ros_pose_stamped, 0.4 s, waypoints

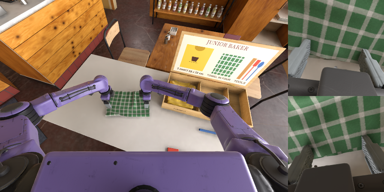R 488 -16 15, 0 0 -100, 100 0 0, 90. L 488 242 15, 0 0 -100, -100 0 0, 90. Base. Head 0 60. Camera 115 0 729, 50 0 -87, 0 -100 0
right_pose: {position: {x: 0.4882, y: -0.0159, z: 0.0145}, orientation: {x: -0.707, y: -0.707, z: -0.001, w: 0.001}}
right_gripper: {position: 0.0902}
left_pose: {position: {x: 0.4879, y: 0.2416, z: 0.0149}, orientation: {x: 0.707, y: -0.707, z: 0.000, w: 0.000}}
left_gripper: {position: 0.0899}
base: {forward: 0.0000, left: 0.0000, turn_left: 0.000}
head: {pan: -0.001, tilt: 1.052}

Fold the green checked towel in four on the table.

right_pose: {position: {x: 0.4886, y: -0.0177, z: 0.0114}, orientation: {x: -0.707, y: -0.707, z: 0.001, w: -0.001}}
left_pose: {position: {x: 0.4886, y: 0.2441, z: 0.0138}, orientation: {x: 0.726, y: -0.687, z: 0.000, w: 0.000}}
head: {pan: -0.001, tilt: 1.049}
